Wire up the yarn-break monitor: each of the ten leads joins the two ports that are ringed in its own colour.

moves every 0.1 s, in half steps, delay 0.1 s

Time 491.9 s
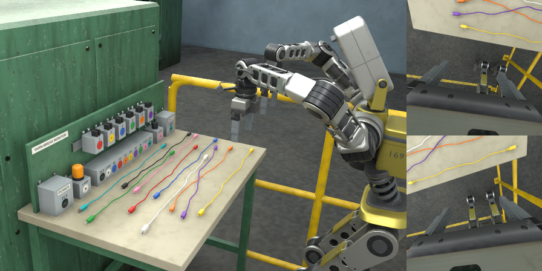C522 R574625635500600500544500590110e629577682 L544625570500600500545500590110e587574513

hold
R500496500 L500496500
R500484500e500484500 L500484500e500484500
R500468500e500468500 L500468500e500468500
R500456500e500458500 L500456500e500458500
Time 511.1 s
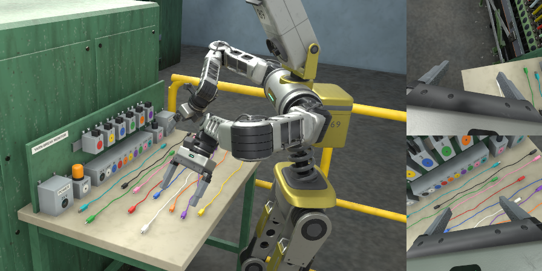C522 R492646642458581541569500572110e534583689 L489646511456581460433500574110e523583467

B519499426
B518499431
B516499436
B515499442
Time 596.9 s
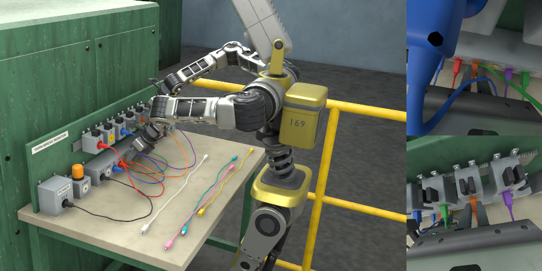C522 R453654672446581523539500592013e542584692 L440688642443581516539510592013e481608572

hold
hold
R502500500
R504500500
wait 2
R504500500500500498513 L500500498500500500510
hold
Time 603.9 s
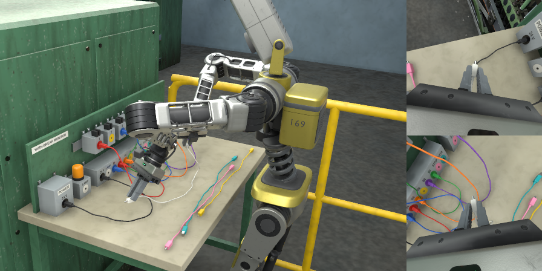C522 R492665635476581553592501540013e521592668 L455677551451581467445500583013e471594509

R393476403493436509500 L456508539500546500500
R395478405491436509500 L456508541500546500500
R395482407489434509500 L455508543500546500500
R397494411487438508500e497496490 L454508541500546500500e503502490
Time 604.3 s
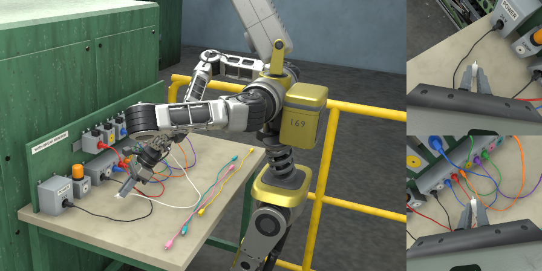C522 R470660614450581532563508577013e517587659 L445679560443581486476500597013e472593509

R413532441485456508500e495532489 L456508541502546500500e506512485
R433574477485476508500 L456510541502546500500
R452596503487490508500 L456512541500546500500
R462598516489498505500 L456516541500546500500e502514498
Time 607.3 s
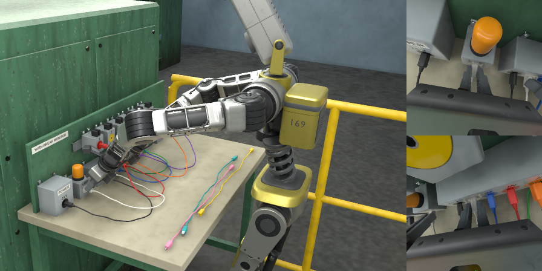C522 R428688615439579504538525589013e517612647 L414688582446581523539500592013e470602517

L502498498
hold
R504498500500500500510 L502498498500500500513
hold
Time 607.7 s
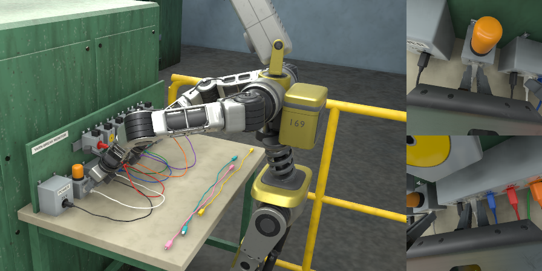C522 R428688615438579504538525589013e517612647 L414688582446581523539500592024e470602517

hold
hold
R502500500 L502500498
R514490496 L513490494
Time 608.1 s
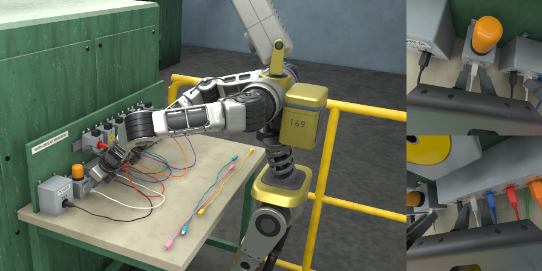C522 R429687614438579504538525589023e517612648 L415688582446581523539500592026e470602516

R532478496 L527478489
R557468508504500500500 L542458481500494500500
R579466521506500497505 L555442474500486500503e511462453
R593462538509500495500 L567430466500474500500
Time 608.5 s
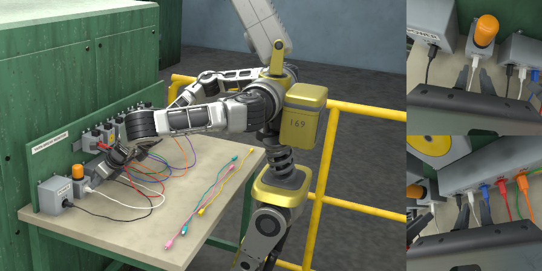C522 R440681616439579506538523590028e518605659 L423680578445581521534500594027e472597509

R598458545511502495500 L572424460498464500500
R590434532513502494500 L576424455498456500500
R578412515513502492500 L581430453500450498500
R575410522515508492500 L587438450500446500500
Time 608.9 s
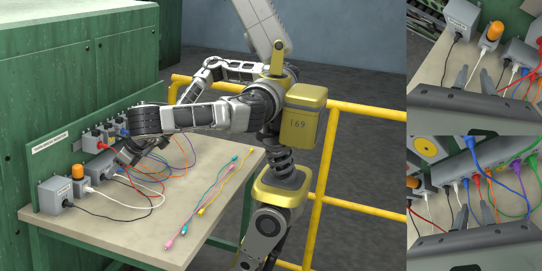C522 R459668622442580513539514591028e523592672 L440664569441581503504500600029e475591501

R579424541515516492500 L589446450500446500500
R584454569513528492500 L579460455498452500500
R585480591509538493500 L564476463498462498500
R584492603507542493500 L538490480498478498500
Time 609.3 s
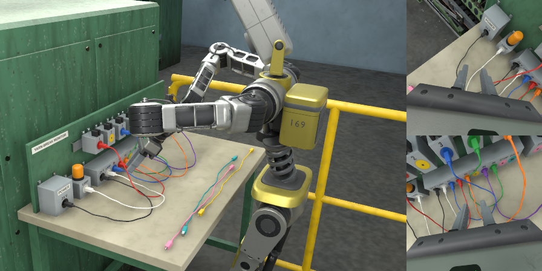C522 R477657636449581530556504583028e530583680 L456655559444581483471500596029e475589501

R584494605506542495500 L513498492
R582494606504542498500e558488554 L502502498500498500500
R584496605502542498500 L500502500500498500500
R584496603502540498500
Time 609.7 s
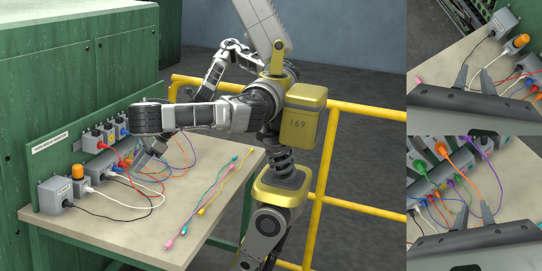C522 R494655658462581546578501563028e543580692 L458655558444581481467500594029e474589501

R582496600500540498500 L500500500
R570498585500534498500
R553498564502526498500
R530500535502514498500
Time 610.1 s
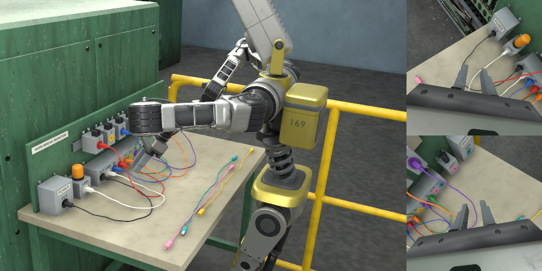C522 R510654676475581553591500542028e559581702 L458654558444581480467500594029e474589502

R510500513
R500500502500502500500
hold
hold
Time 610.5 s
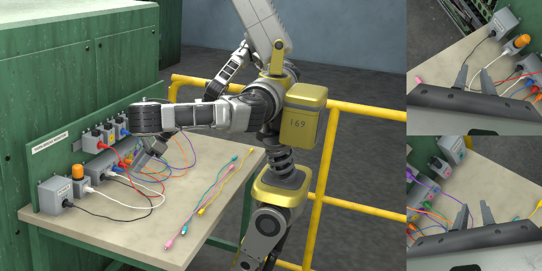C522 R511654678477581554592500539028e561581702 L458654558444581480467500594029e474589502

B500500501
B499500506
B496500514
B494500525
R500498498 B491500536
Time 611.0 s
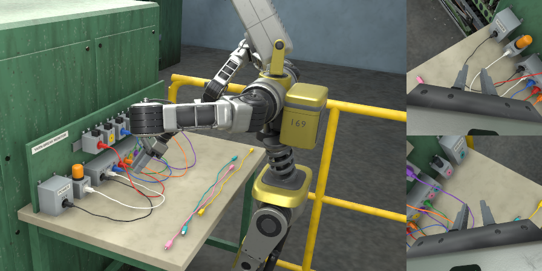C522 R509655676476581553591500542028e557581701 L460655555445581479464500593029e479589497

L500500498 B489499546
R498500498 B487499554
L502500498 B486499562
R500500498500498500500 B484499568
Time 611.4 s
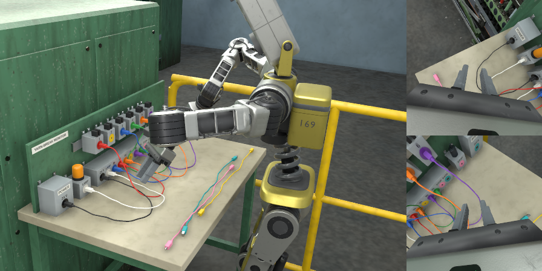C522 R500655663468581549584500554028e543581695 L469654536449581471451500587029e498589481

B483499574
B482499577
B481499580
B481499581
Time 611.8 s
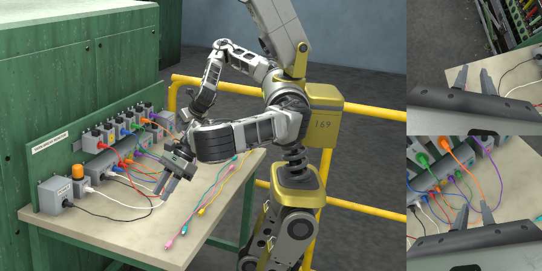C522 R490654641458581541569500572028e524581682 L488655511456581461433500574029e529589463

B481498580
B482498577
B482499574
B484499570
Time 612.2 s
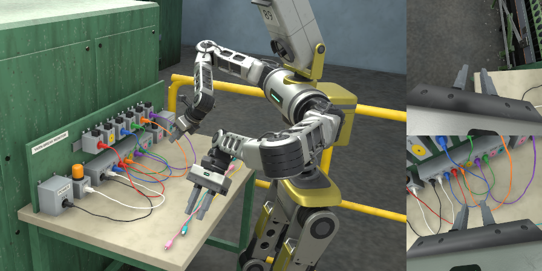C522 R485654617449581530550500587028e509581664 L514655490467581451417500557029e565589453

B485499564
B487499556
B489500547
B491500538
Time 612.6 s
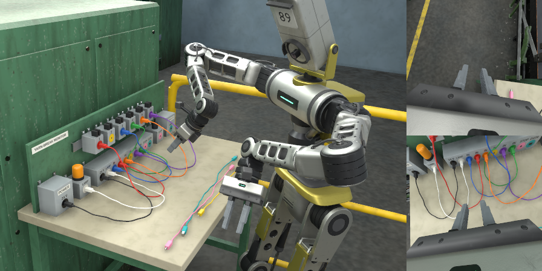C522 R485654598445581520533500594028e501581650 L537655478476581446409500540029e592589451

R498500502 L498500500 B493500528
B496500517
R500500504500502500500 L496500502
B495500495
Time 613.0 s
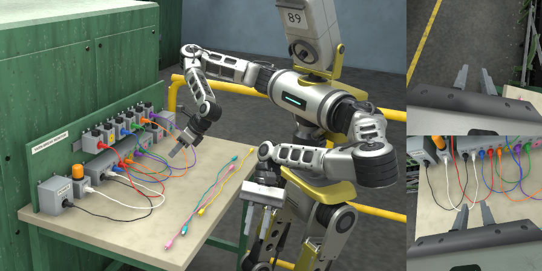C522 R487654590443581516526500596028e499581645 L547654474480581444406500534029e601589451

R500502500500500500500 B487500483
B476500470
R502498504 B467501458
L500498502 B458502447
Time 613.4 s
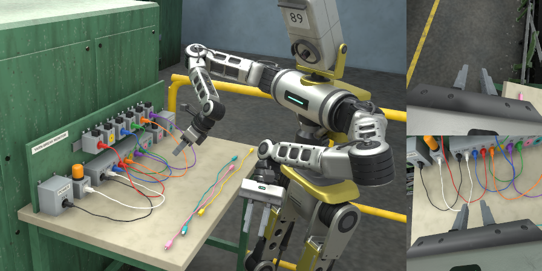C522 R494655601445581520533500594028e513581657 L546655481477581446408500539029e598589456

B452503439
B446503432
R502498502 B443504427
L500500502 B440504423
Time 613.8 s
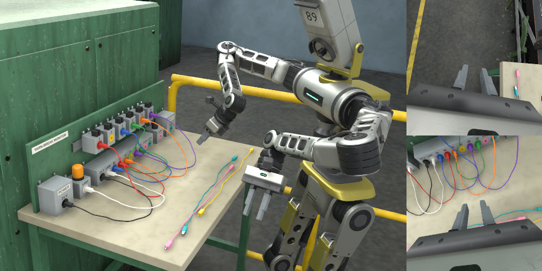C522 R520655630449581530550500587028e551581683 L548655502467581451417500556029e595589469

B439505422
B440505423
B443504426
L500500498 B447503432
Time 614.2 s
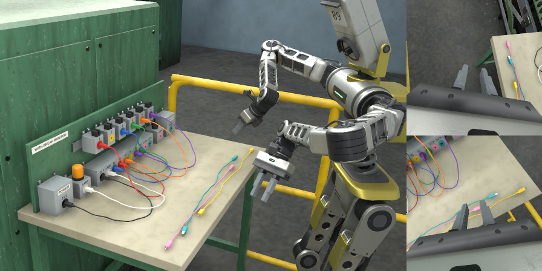C522 R558654657457581540569500573028e601581702 L557655527457581460432500573029e594589483

B453503439
B460502448
B468502458
R496502498 L498502498 B476501470
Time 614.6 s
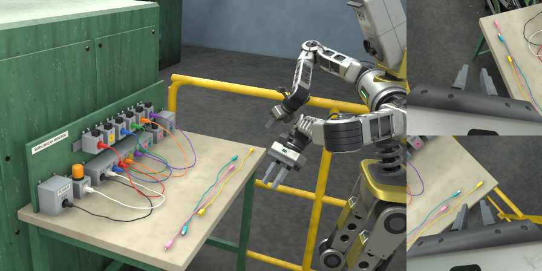C522 R591654672465581547580500560028e637581708 L567654544450581468446500584029e595589493

B486500482
B496500493
R496502498 L498502498 B507500497
B517500496
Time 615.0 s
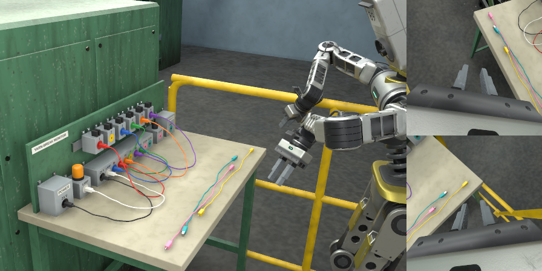C522 R599654674467581549583500556028e643581708 L570654548449581470450500587029e595589495

B527499493
L498500502 B537499489
B546499486
B553500484
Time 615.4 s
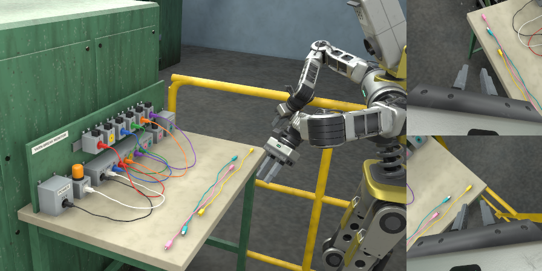C522 R589654680468581550584500554028e632581713 L556654554448581472452500588029e578589501

B558500483
B563499482
R500500502 B567498481
B569498480
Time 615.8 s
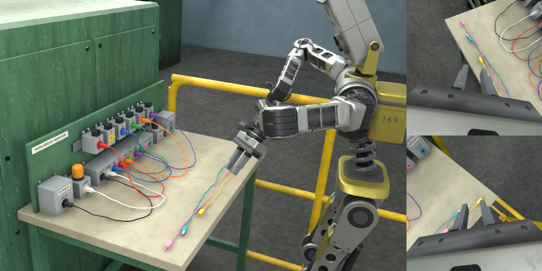C522 R569654691471581551587500549028e613581722 L529654566447581475457500590029e547589514

B568499480
B566499480
B563499481
B559499483
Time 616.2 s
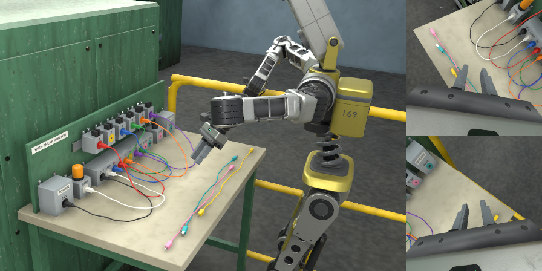C522 R547654705474581553590500544028e594581733 L500655583446581478462500593029e515589529

B553499485
B545499487
B536500489
B527500492
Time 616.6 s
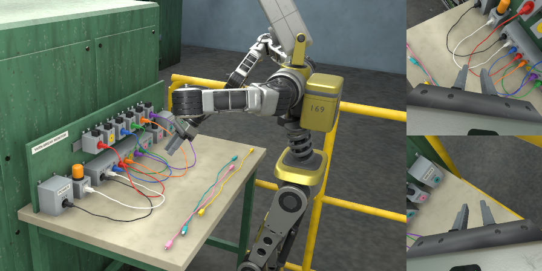C522 R531655716477581554592500540028e580581742 L479655597445581480466500594029e493589541

B517500495
hold
hold
hold
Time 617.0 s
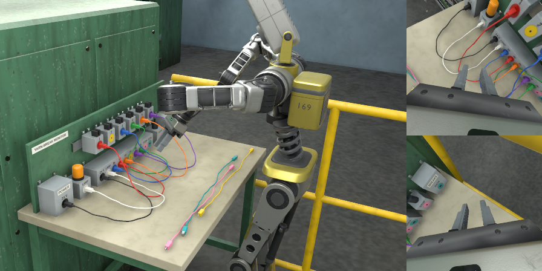C522 R526655720478581554592500539028e577581744 L473655601444581481468500595029e489589544

hold
hold
hold
hold
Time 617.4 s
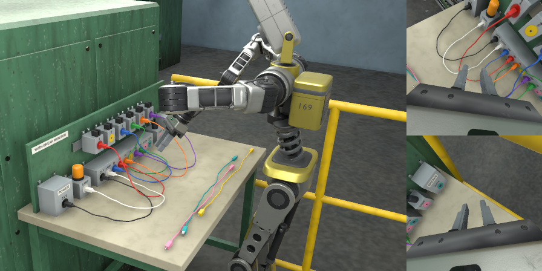C522 R527654719477581554592500539028e577581744 L473655601444581481468500595029e489589544

R506504477500508500500 L507504473500492500500
R513510450500518500500 L514510442500482500500
R519520421502528500500 L520524409500474500500
R526530405502534500500 L526534388500466500500
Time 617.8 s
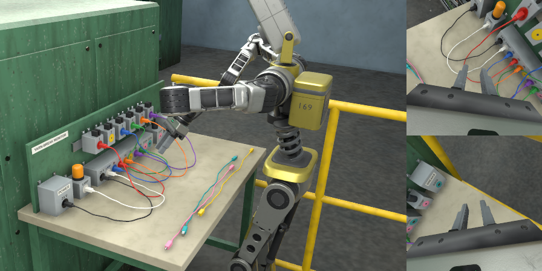C522 R529656712482581556595500530028e566584739 L475656592446581476460500592029e493591536

R529540396500536500500e388534420 L529542378500462500500
R528544394500538500500e393518405 L531544378500462500500
R527546396500538500500e409526402 L531546378500464500500
R527546396500538500500e422528396 L529546380500464500500
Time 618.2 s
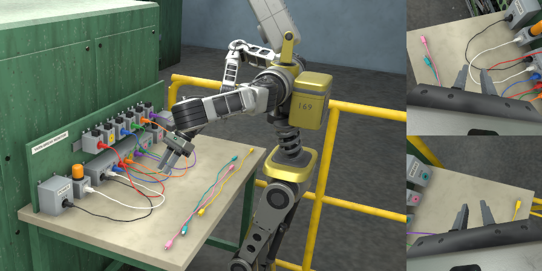C522 R534665690498581559600500504028e543590719 L481665567455581463436500577029e508595518

R529546396500538502500e441540404 L529544382500464500500
R527546398500536502500e458556412 L529544384500464500500
R524546407498532500500e473560424 L526544390500466500500
R521544417498530500500 L525542401500470500500
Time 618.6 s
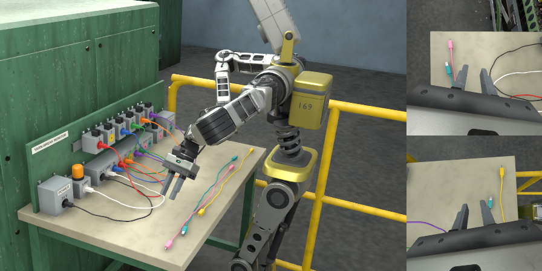C522 R540675668514580558597500477028e533601700 L487675541466581452418500558029e525595506

R518540428498526500500 L521538413500474500500
R517538438500522502500 L518536426500478500500e523492487
R513532452500516502500 L514530444500482500500
R508524467498512500500 L510524461500488500500
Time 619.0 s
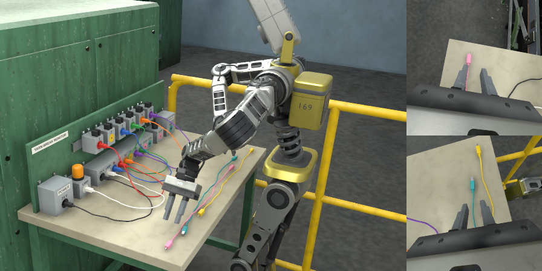C522 R544683653524581554591500459028e532611689 L492683523476581447409500541029e532593503

R504514483 L506512479500494500500
L501504494
R500500500500500500500
hold
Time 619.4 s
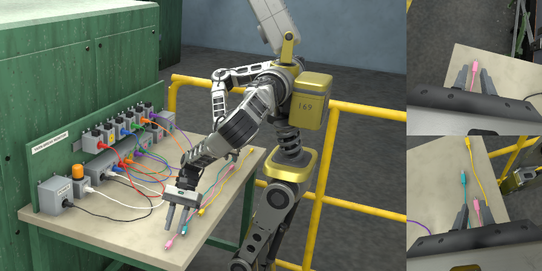C522 R545686650526581553590500456028e532612687 L493686519478581446407500538029e533593503

R500502500 L500502500
R502514502 L495514492500498500500
R507528505500502500500 L490528487500496500500
R507536505 L488536485500496500500
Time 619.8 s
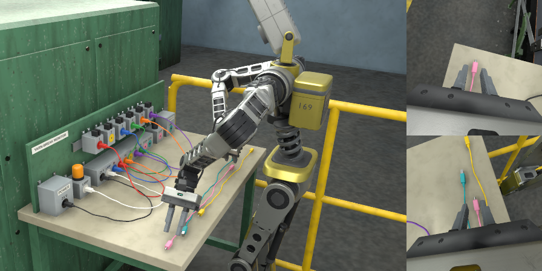C522 R546689650527581553589500455028e533614687 L492689518478581445407500536029e530594504

R505536506 L490536487
R502526502 L495526492500498498500
R500512500500500500472 L498514500500498500471
R500504500 L500504502500500500500
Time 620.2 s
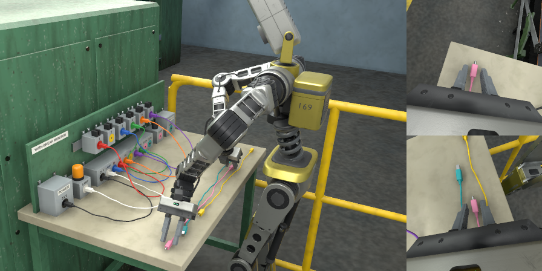C522 R546694651527581553589500454019e534617686 L490694516480581445406500534023e526595506

hold
hold
R502500500 L500496500
R502492500 L500480502
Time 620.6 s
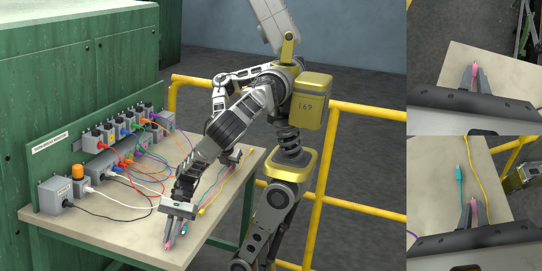C522 R546694651527581553589500455013e534617686 L490694516480581445406500535013e526595506

R500482502 L499462512500504500500
R493468509500496500500 L497444549500514500500
R486460518500488500500 L496436587500526500500
R477460529500480500500 L494446611500534500500
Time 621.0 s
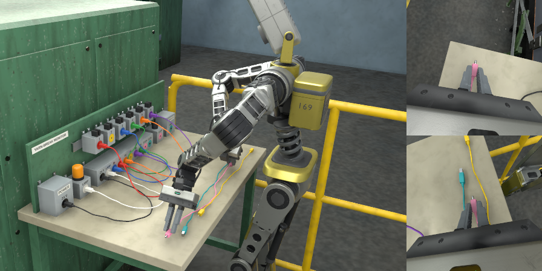C522 R545688653525581553591500458013e533613689 L490683526474581448410500544013e529594504

R472462537500474500500 L496460623500538500500
R466468542500470500500 L494472629500538500500
R465474544500470500500 L495476631500538500500
R465480546500468500500 L495478631500540500500
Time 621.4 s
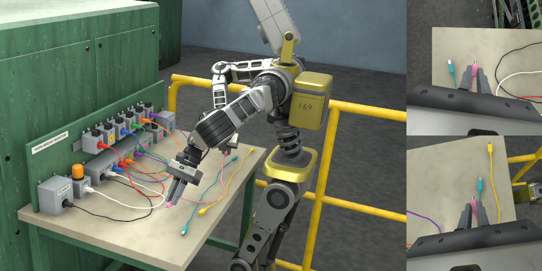C522 R538681661513581557598500478013e532604694 L489676553460581457426500567013e514598513

R465484546500468500500 L497478631500540500500
R465488546502468500500 L497478631500540500500
R465490546500468500500 L495478631500540500500
R465492546500468500500 L495478631500540500500
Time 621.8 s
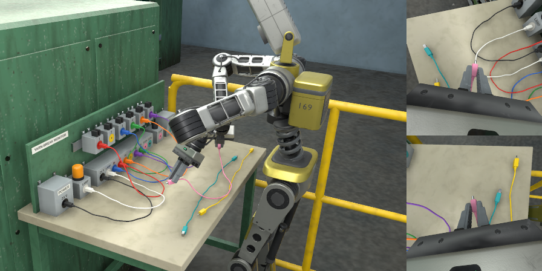C522 R531678671499581559600500502013e533597701 L488671581449581470449500586013e496604532

R465492546500470500500 L495478633500540500500e442504611
R465490546500470500500 L495478633502538500500e449482616
R465490544500468500500 L495476633502538500500e460474613
R465492544500468500500 L495476633500540500500
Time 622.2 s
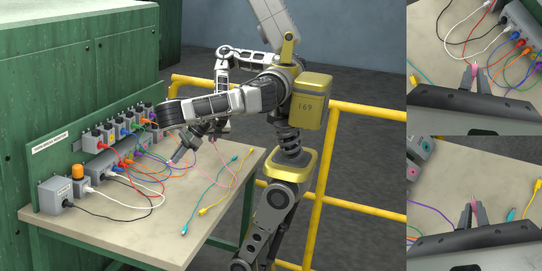C522 R523676681485581557597500525013e536590708 L487666610443581486476500597013e485602557

R465492544500468500500 L495478631500540500500
R465492544500468500500 L495478631502540500500
R465492544500468500500e531478547 L497476633502540500500
R465490544498468500500e543494558 L497476633500542500500
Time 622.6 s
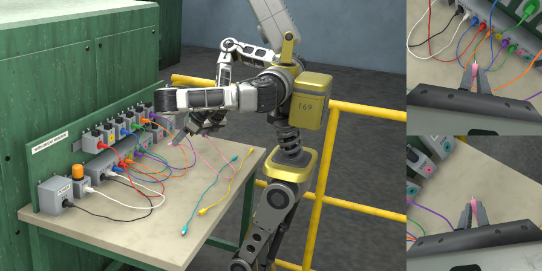C522 R515674691472581552588500548013e542584717 L486661639441581503505500600013e483599576

R467490544498470500500e547500559 L497482633500540500500
R466492542500470500500e549504557 L494494627502538500500
R468494540500472500500e548504551 L491512618502536500500
R470494538500474500500e547508545 L481548585502526500500
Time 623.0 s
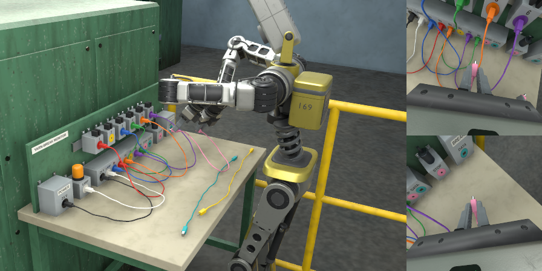C522 R508673700461581544575500566013e552584729 L485660666445581519533500594013e485597592

R472494535500474502500e547508541 L471580547502512500500
R475496531500476502500e544514535 L464596522
R477496529500478500500e544514533 L461594510
R477496529500480500500e539518526 L450582502500500500500
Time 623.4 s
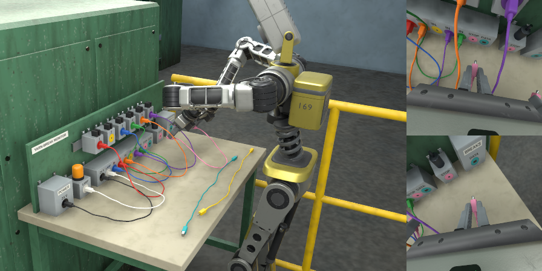C522 R503672707454581537562500578013e562587737 L478678674446581523538500592013e488607597

R479496527500482500500e532508521 L439566499
R484498520500486500500e524500515 L442546500
R488496515500488500500e519504510 L456526505
R493500509 L478512504
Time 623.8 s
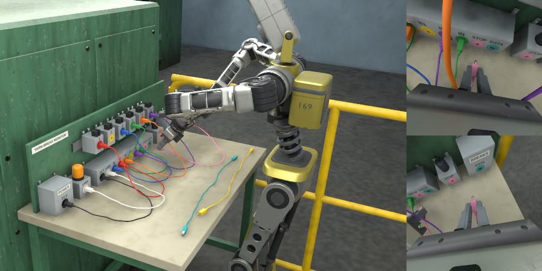C522 R499671712450581531553500585013e567588740 L466688675446581523539500592013e490612598

L492502501
hold
hold
R500500500
hold
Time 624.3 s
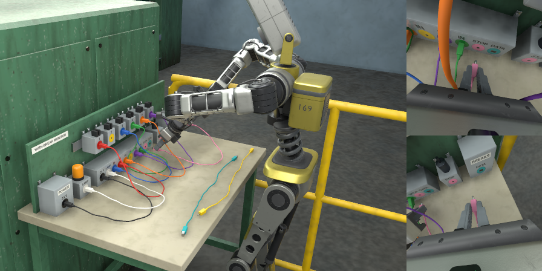C522 R499671712450581531552500585013e568588740 L465689675446581523538500592013e490613597

hold
L502502500
hold
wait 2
L488500503
